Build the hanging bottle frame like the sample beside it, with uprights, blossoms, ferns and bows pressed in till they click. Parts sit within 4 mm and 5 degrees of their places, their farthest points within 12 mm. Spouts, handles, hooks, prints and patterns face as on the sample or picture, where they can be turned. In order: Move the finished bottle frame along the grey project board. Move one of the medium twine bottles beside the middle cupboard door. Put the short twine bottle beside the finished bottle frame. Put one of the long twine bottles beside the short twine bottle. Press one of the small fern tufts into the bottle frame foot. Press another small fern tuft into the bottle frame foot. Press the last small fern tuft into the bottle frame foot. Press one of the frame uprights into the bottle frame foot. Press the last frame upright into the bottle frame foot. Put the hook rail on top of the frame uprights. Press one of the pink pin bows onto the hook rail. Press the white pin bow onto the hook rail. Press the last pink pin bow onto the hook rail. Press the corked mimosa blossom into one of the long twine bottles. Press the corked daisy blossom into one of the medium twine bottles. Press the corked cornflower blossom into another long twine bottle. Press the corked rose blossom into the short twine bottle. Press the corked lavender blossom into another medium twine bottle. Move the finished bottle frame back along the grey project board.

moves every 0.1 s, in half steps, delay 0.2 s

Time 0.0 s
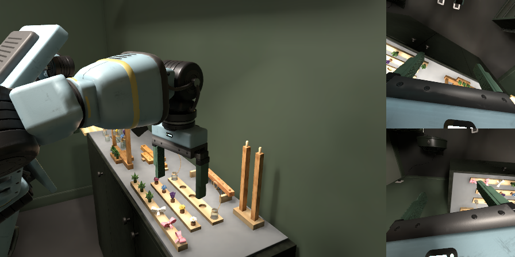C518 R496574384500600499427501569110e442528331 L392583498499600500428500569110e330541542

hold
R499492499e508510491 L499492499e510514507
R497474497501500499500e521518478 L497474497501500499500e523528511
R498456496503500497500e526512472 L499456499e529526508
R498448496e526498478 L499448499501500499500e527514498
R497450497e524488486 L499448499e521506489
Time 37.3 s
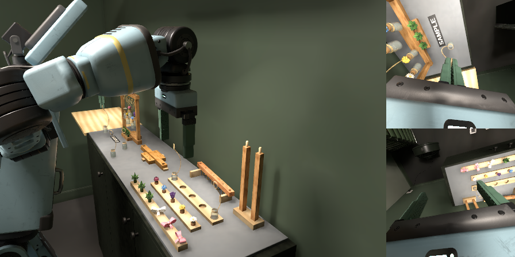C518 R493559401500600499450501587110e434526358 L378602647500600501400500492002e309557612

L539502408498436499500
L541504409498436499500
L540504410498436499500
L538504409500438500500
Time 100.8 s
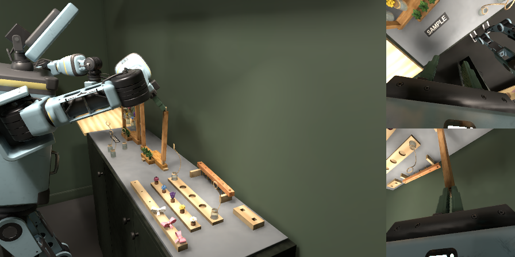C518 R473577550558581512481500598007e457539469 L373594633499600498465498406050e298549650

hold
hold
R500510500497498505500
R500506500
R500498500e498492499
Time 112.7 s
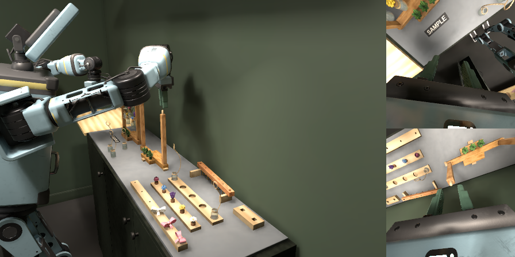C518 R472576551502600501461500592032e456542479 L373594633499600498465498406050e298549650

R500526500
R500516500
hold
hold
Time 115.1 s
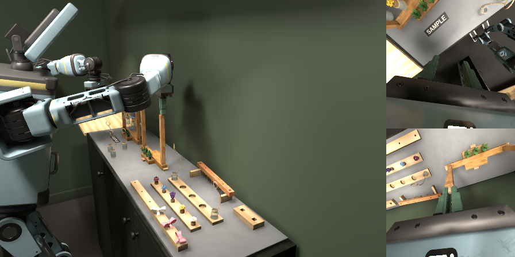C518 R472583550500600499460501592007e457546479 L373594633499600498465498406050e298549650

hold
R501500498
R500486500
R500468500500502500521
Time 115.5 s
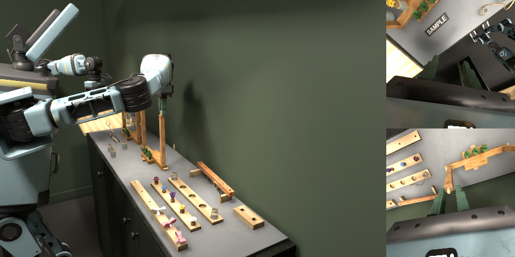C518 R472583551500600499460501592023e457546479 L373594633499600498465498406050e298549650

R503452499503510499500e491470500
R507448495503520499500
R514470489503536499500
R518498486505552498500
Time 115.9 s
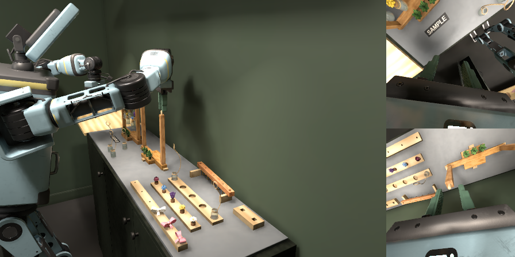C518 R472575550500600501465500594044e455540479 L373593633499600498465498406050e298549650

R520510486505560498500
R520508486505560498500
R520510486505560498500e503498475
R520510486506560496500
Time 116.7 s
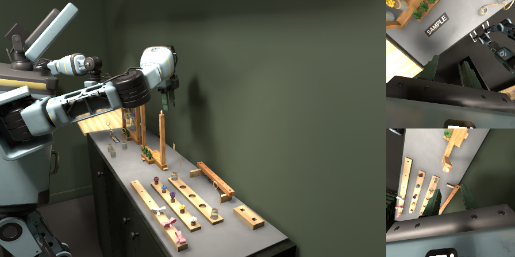C518 R480575544507600506547491588044e457541470 L373594633499600498465498406050e298549650

R526516479505560498500e503500477
R535528470505556498500
R553548455505544498500
R569568440504530497500
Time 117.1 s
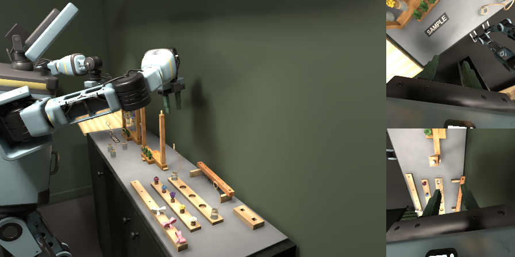C518 R486578540511599507581487558044e458542464 L373594633499600498465498406050e298549650

R574584436503516499500
R574584436
R573584438e503536466
R571584437
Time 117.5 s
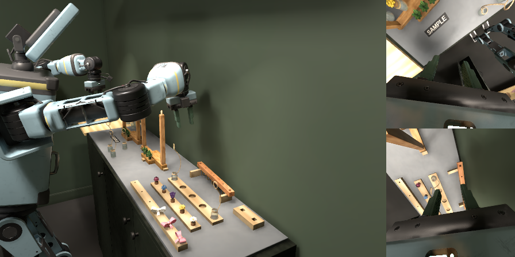C518 R500593527514599507590485540044e460551455 L373594633499600498465498406050e298549650

R571584437
R571584437
R564576442
R555566451
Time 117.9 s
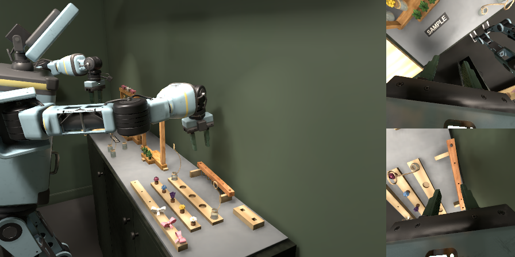C518 R516612513513599507590485541044e460560450 L373594633499600498465498406050e298549650

R539548466
R526530479
R512514490
R504506497
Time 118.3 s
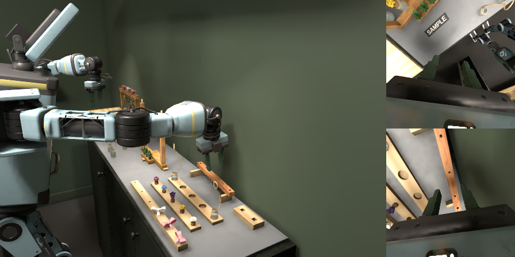C518 R526624503514599507590485541044e460566451 L373594633499600498465498406050e298549650

hold
R500500500
hold
hold
hold
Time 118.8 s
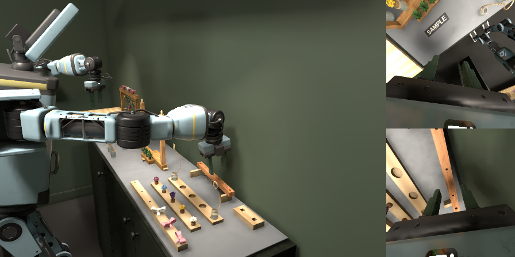C518 R527626502514599507590484541044e460566451 L373594633499600498465498406050e298549650

R498498499
hold
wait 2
R502512501
R504524502499502502500
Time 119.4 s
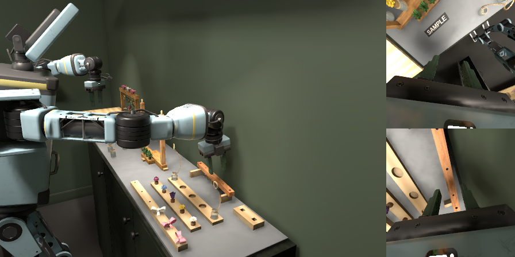C518 R527625502514599507590484541044e460566451 L373594633499600498465498406050e298549650

R504534500e500508513
R504536500
R506536501
R504534502
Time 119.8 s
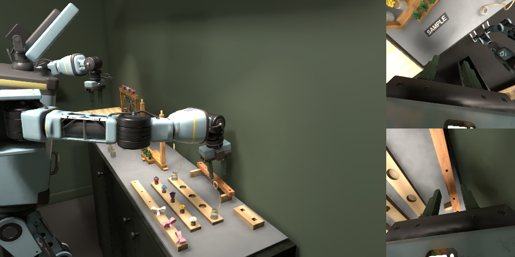C518 R528632502513599506590485540044e460568453 L373594633499600498465498406050e298549650

R504528502
R504522502
R502514501
hold
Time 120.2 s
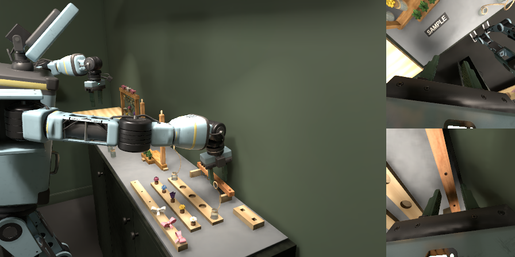C518 R529638502513599506590485540044e460572455 L373594633499600498465498406050e298549650

hold
R500500500500500500460
R500500500500500500460
R500500500500500500463
hold
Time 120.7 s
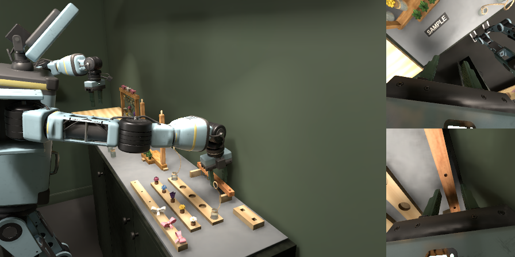C518 R529639502513599506590485540030e460572456 L373594633499600498465498406050e298549650

hold
hold
R500486500
R500470500
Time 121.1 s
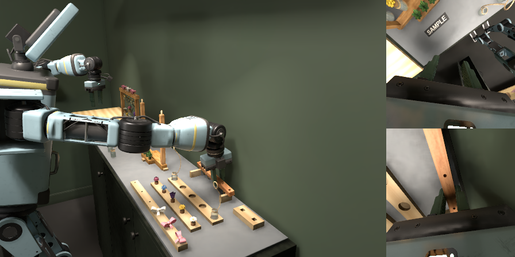C518 R529639502513599506590485540021e460572456 L373594633499600498465498406050e298549650

R500454500
R497448501
R491436505
R482426509
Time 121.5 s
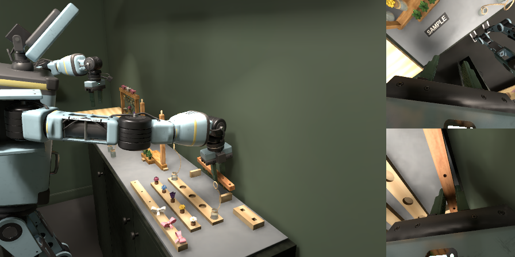C518 R529630502514599506590485540021e460568454 L373594633499600498465498406050e298549650

R467406517e497450479
R455392524498500499500e496442480
R450384525e494444486
R447386525e493448492
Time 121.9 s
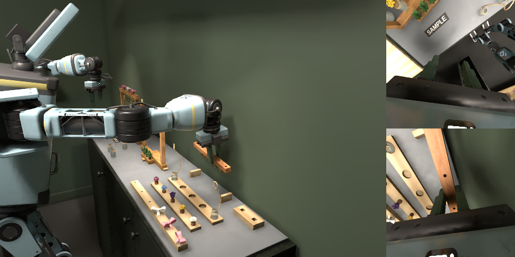C518 R522610506514599506590484540021e460558450 L373594633499600498465498406050e298549650

R447382525e492448498
R447386525e492450507
R448384528e490446515
R445388531500494500500e489446522
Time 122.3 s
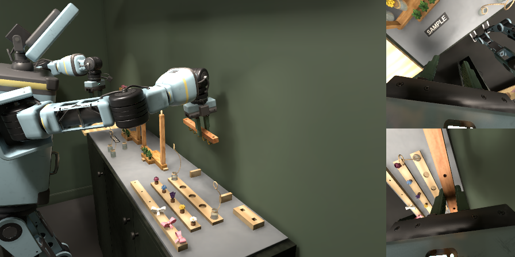C518 R511585512514599506590485540021e458547449 L373594633499600498465498406050e298549650

R441400538499480502500e488450525
R441416547499464502500e490460533
R449454549497450501500e497480534
R459484547497442501500e500494531
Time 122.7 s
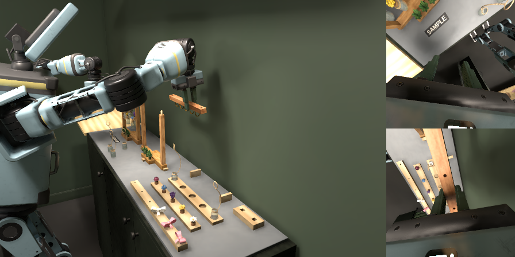C518 R498563520513599507584485553021e456536455 L373594633499600498465498406050e298549650

R466502546496440503500e500500531
R469506545496440503500
R467508544497440501500
R466508546497440501500
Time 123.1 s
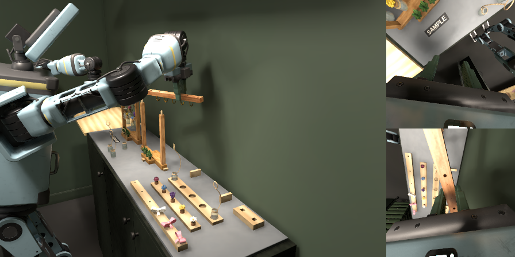C518 R490561530508599509552488584021e456535462 L373594633499600498465498406050e298549650

R466508546497440501500
R467506544497440501500
R468508542497438501500
R467508544499438502500e494500539
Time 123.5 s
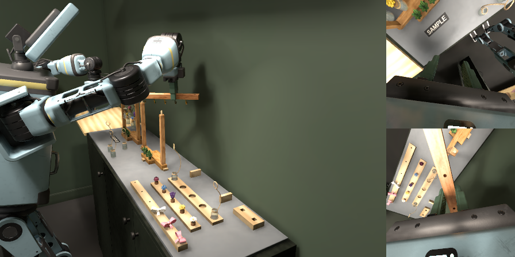C518 R483563540503600509509490599021e456537470 L373594633499600498465498406050e298549650

R465506543497440501500e491498540
R468506542497440501500e490500544
R467508544497440501500e490502544
R467506544498440499500
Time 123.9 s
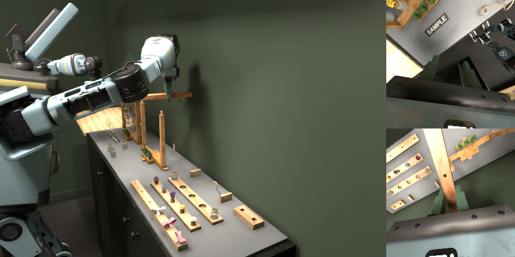C518 R476565550498600507463492593021e454537479 L373594633499600498465498406050e298549650

R468508542499438497500
R468504542500438496500
R470508543499440497500
R470508543499440497500
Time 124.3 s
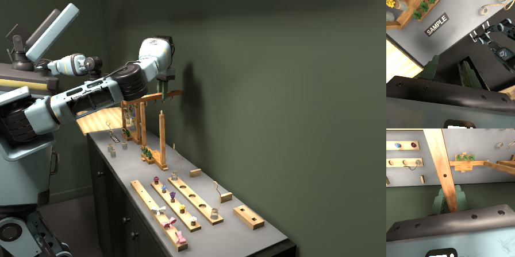C518 R469566559497600505425494566021e451538488 L373594633499600498465498406050e298549650

R470506543499440497500
R470506543500438496500
R468508542500438496500e474496543
R468508542499440497500e472494544
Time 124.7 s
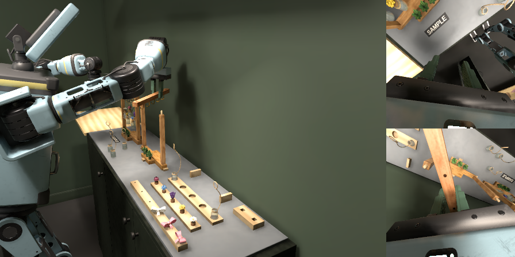C518 R463567569497600502403497525021e447539499 L373594633499600498465498406050e298549650

R470506543499440497500
R470510543499440497500
R471504541501442498500
R473506538499448497500
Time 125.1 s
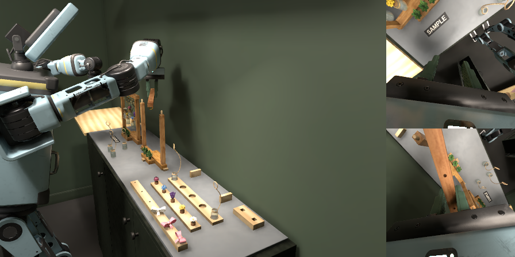C518 R456569579499600500402499479021e441538508 L373594633499600498465498406050e298549650

R480514528499460497500
R486522520501472498500
R496530509501486498500
R499530502
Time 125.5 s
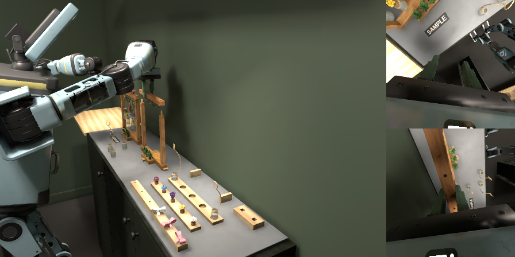C518 R451572586500600500413500450021e436540514 L373594633499600498465498406050e298549650

R500518500
hold
hold
R499502502500504500500
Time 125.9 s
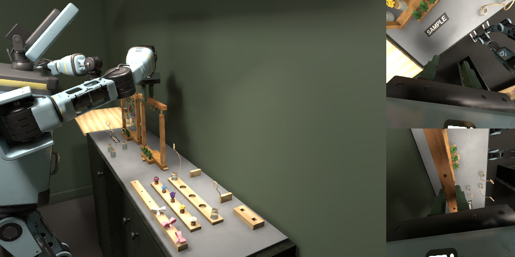C518 R451576586501600500414501449021e437542514 L373594633499600498465498406050e298549650

R501508503498506499500
R501510503
R499510502498502499500
R498510499
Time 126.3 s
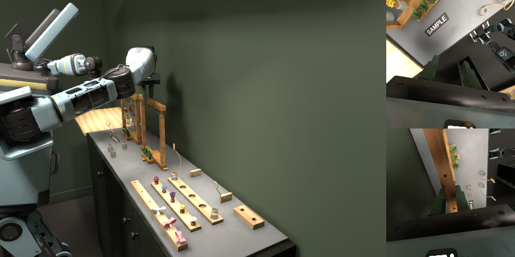C518 R451578586501600499413500451021e437543515 L373594633499600498465498406050e298549650

R498512499
hold
hold
hold
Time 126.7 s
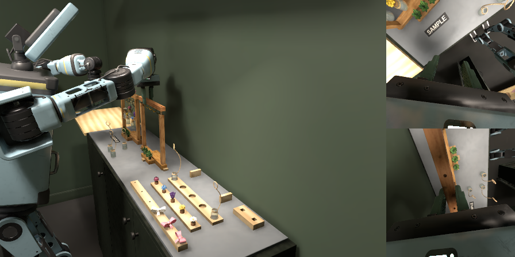C518 R451579586502600498413501451021e437544515 L373594633499600498465498406050e298549650

R502502501
R500498500
R498498499504502502500
hold
R498500499
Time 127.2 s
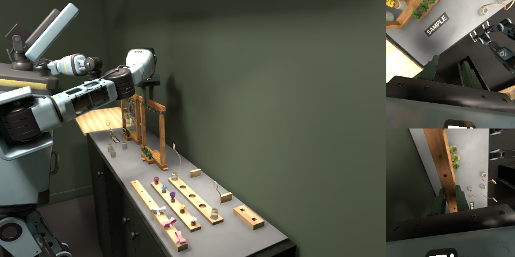C518 R451579586502600498413500451021e437544515 L373594633499600498465498407050e298549650

R497504501502502501500
R499508502
R501510503e502498496
hold
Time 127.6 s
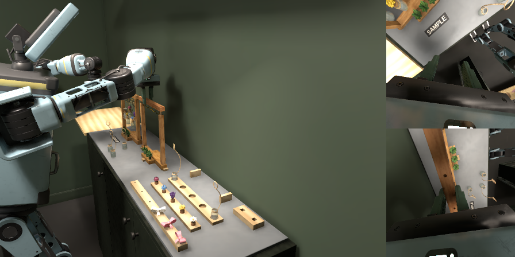C518 R451579586502600498412501452021e437544514 L373594633499600498465498406050e298549650

R500510500
hold
hold
R500504500
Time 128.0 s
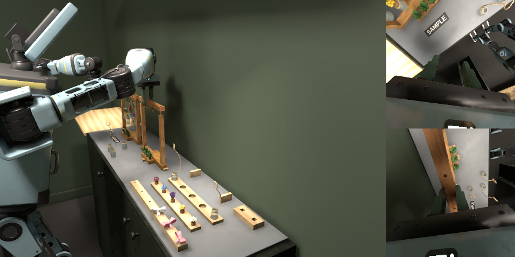C518 R451579586502600499412501452021e437543514 L373594633499600498465498406050e298549650

R500498500
R497498501
R497498501502502501500
hold
R498502499
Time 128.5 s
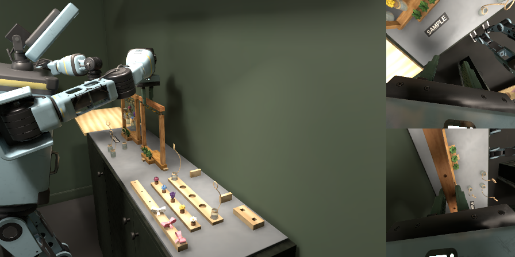C518 R451579586501600499412501453021e437543514 L373594633499600498465498407050e298549650

R500506500
R500508500
hold
hold
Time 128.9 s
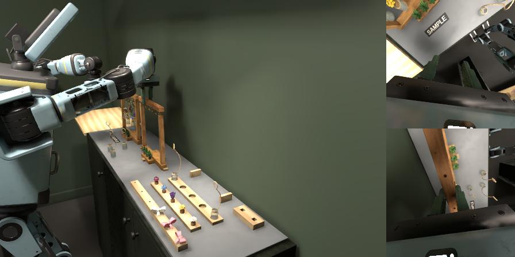C518 R451579586501600500412501453021e438543513 L373594633499600498465498406050e298549650

R500504500
hold
hold
R500506500
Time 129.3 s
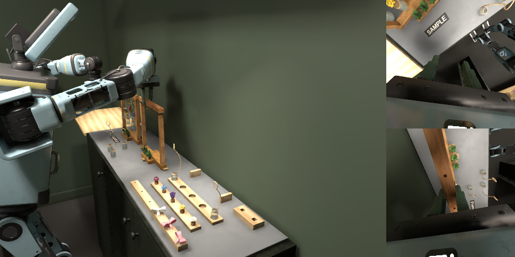C518 R451580586501600500412501453021e438544513 L373594633499600498465498406050e298549650

R501512498
R500516500
R500518500
R498518499
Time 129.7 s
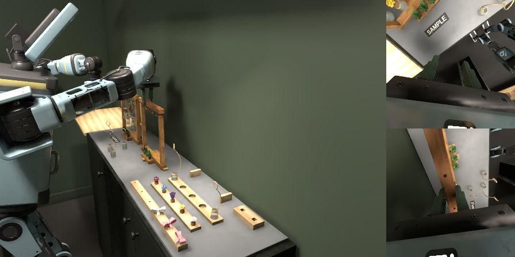C518 R451581586502600499412501453021e438545513 L373594633499600498465498406050e298549650

R500516500
R500516500
hold
hold
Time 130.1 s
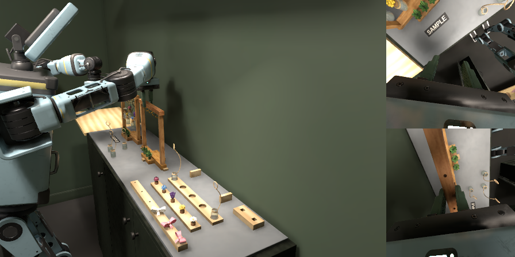C518 R451583586502600499412502453021e439545513 L373594633499600498465498406050e298549650

hold
R500508500
R500502500500500500519
R500500500
R500496500
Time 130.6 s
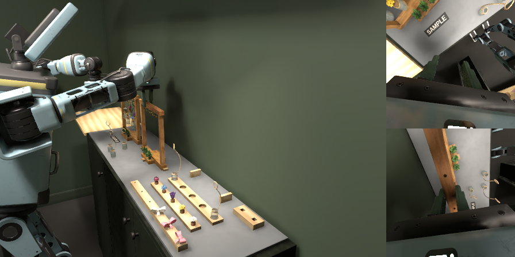C518 R451583586502600499412501453023e439545513 L373594633499600498465498407050e298549650

hold
R500496500
R500484500
R499468497500500500520
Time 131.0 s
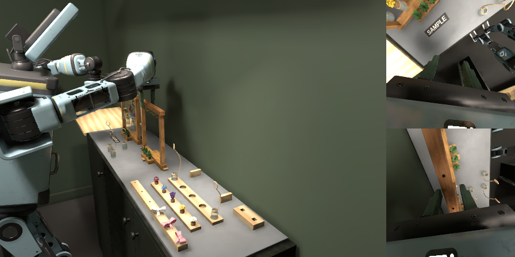C518 R451582586502600499412502453040e439545513 L373594633499600498465498406050e298549650

R499456479500498500500
R498454454498498499500e524472460
R499468426496496498500e542466429
R498488403495496497500e549464406
